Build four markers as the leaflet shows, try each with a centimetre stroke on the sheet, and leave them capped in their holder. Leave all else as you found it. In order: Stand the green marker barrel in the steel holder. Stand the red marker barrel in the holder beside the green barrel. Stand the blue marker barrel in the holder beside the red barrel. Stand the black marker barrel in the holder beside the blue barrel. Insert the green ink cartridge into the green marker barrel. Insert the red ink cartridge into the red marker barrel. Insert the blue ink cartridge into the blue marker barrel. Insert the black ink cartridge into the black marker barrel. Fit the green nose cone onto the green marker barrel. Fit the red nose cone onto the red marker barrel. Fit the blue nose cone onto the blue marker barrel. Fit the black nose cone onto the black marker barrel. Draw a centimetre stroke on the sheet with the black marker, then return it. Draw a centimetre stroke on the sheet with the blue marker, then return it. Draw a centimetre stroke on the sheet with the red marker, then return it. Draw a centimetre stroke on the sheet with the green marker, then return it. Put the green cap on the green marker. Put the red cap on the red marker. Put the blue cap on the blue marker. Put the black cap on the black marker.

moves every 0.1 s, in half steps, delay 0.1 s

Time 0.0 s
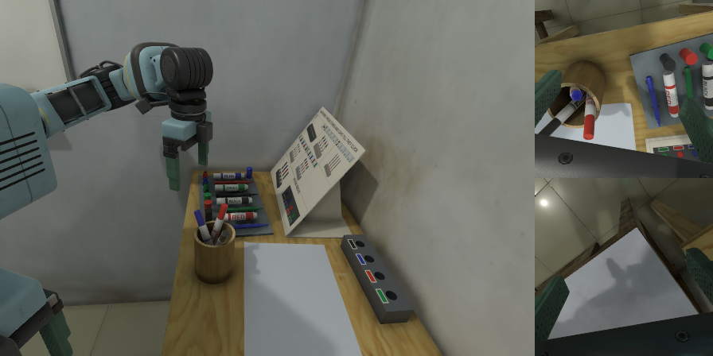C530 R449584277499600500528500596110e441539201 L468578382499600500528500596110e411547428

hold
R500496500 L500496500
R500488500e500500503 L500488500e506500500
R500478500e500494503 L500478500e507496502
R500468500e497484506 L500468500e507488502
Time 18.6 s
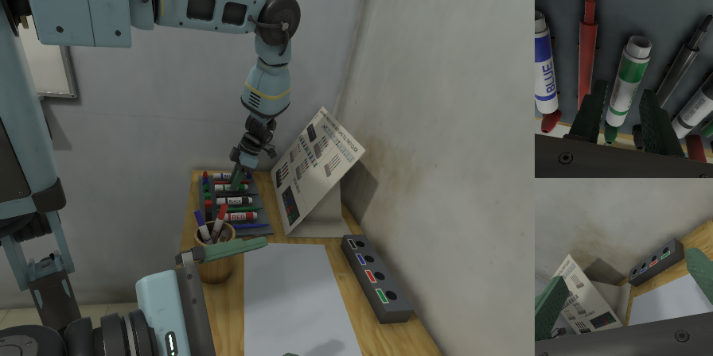C530 R510564299586510551533565432110e387550261 L486620443466594493521501402031e504499415

L500508500500500500469
L500504500
hold
hold
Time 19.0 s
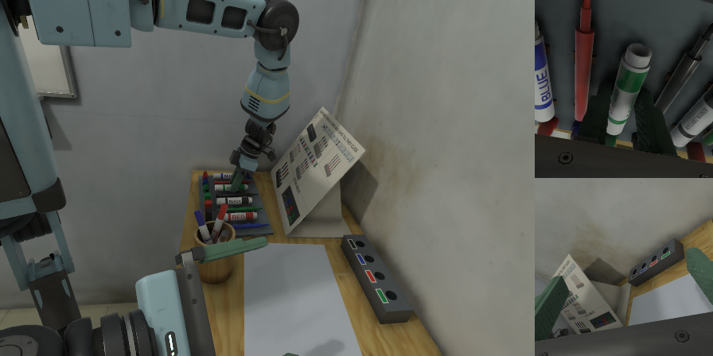C530 R510564299586510551533565432110e387550261 L486622443466594493521501402020e504500415

L500494500
L500472500
L501446498
L506426492501498498500
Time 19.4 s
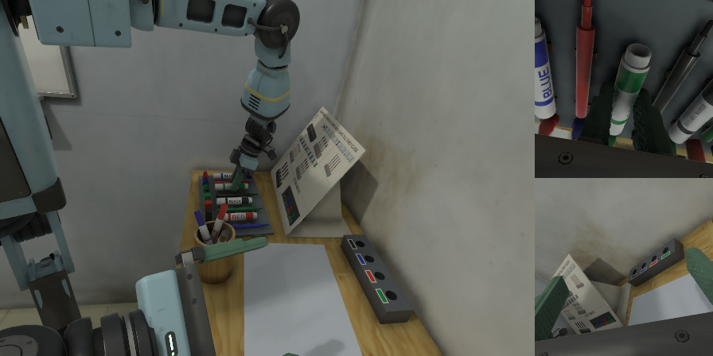C530 R510564299586510551533565432110e387550261 L486619443466594494521501402019e504498415

L517422477501496494500
L539444445503490484500
L562472413505482474500
L576488395505478467500
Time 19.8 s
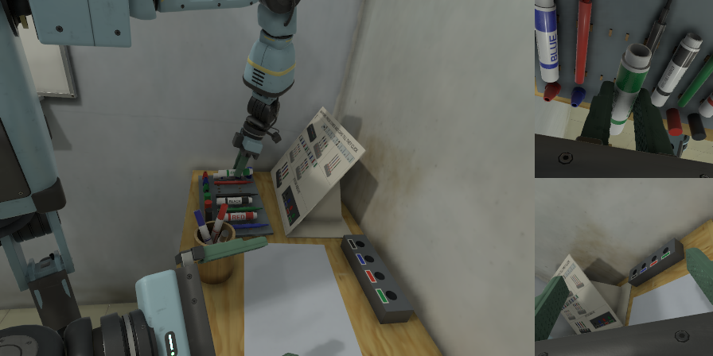C530 R510564299586510551533565432110e387550261 L491605437472596494525501403019e504481411

L582494392504478465500
L586496391505484463500
L589496390505490459500
L591494396506498457500
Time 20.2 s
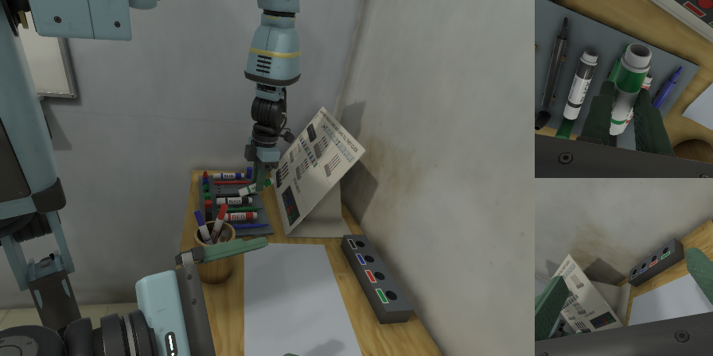C530 R510564299586510551533565432110e387550261 L510603412502600497539496408019e500472412

L595492395505504454500e482536542
L601490398505512452500e497552527
L603488398507518449500e511562509
L603488398509524445500e519574497
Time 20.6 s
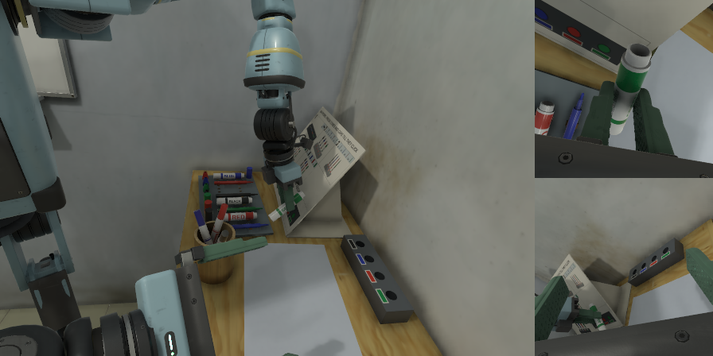C530 R510564299586510551533565432110e387550261 L531602389535594500531488406019e500481418

L605488397509528443500e528578481
L605486397509532443500e530582471
L604484401510532441500
L603484398510534441500
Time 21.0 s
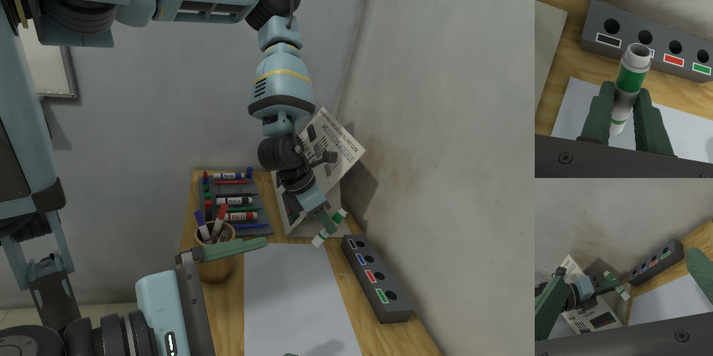C530 R510564299586510551533565432110e387550261 L553599367569572494505487401019e505498413

L598486401510534446500
L585492410510530452500
L569502425509524460500
L542522453507516475500
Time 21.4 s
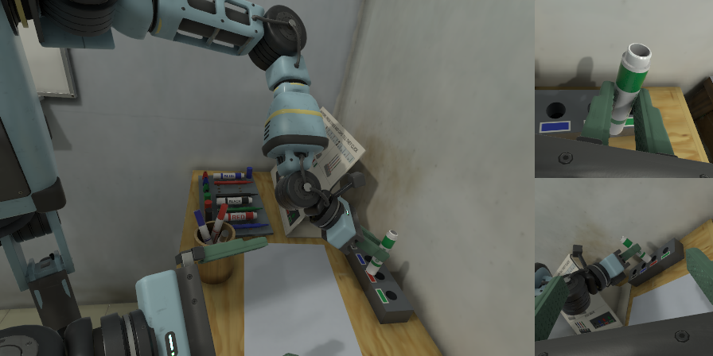C530 R510564299586510551533565432110e387550261 L571596349587546482482495402019e508511406

L520536478504508486500
L504532495
hold
hold
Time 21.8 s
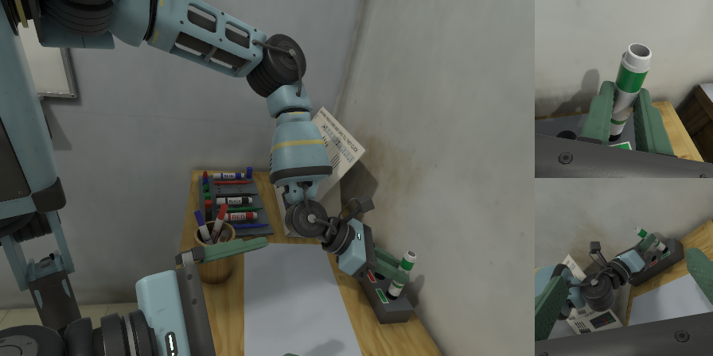C530 R510564299586510551533565432110e387550261 L578601342591535476475500403019e509521399

hold
hold
hold
L500506500
L500512500
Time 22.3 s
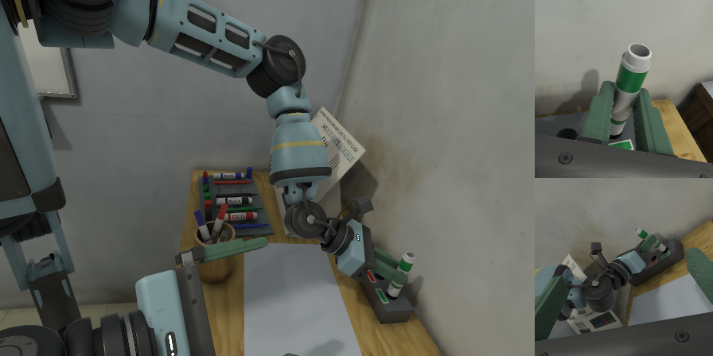C530 R510564299586510551533565432110e387550261 L577601343591535476475500403019e509521399

L498514499
L500512500
L500512500
L500516500
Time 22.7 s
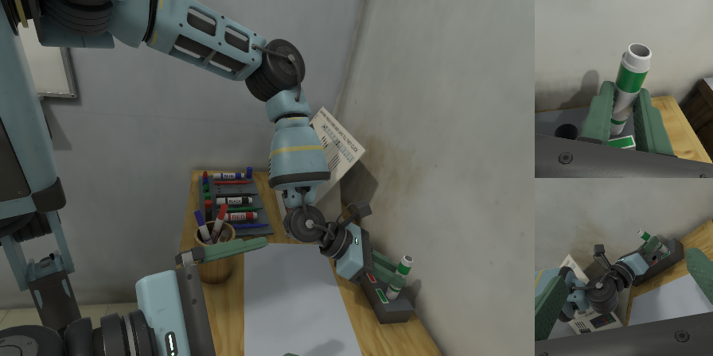C530 R510564299586510551533565432110e387550261 L577604342591535476474500403019e508523399

L500524500
L500530500
L500530500
L498524499
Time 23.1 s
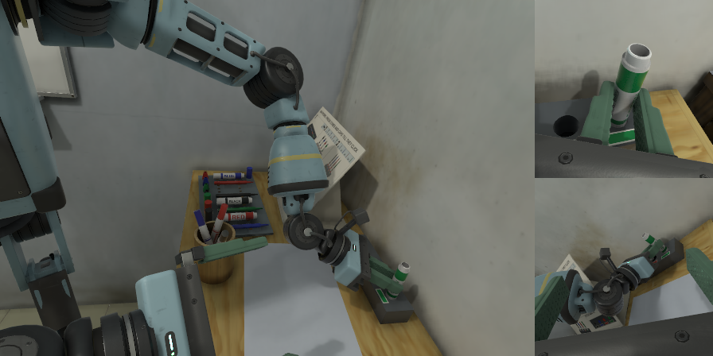C530 R510564299586510551533565432110e387550261 L577609343591535476474500403019e508527397

L500514500
hold
L500504500
hold
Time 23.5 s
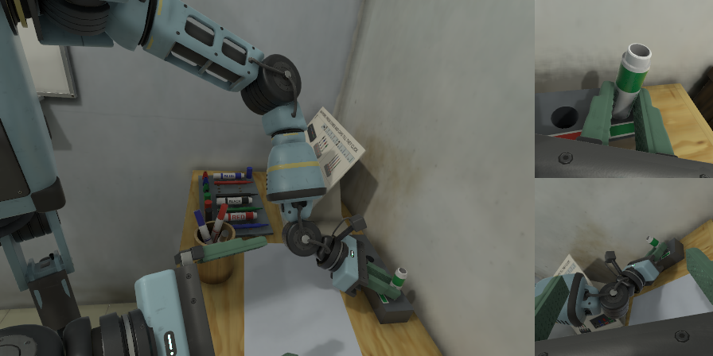C530 R510564299586510551533565432110e387550261 L577611342591535476475500403019e507529395

L500504500502500501512
hold
hold
hold
